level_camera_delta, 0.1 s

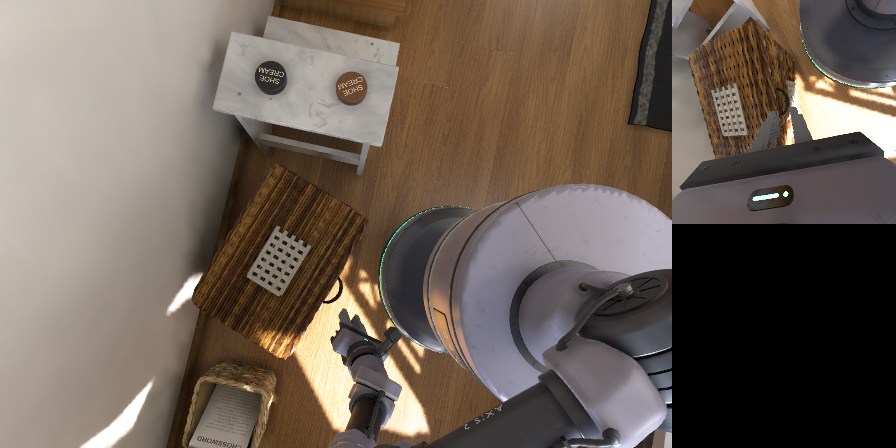R 25 1003 -149, -15 92 36, 84 31 -45, 23. Camera 1441, -1 100 7, 100 1 0

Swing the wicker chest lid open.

R498543510495503499500
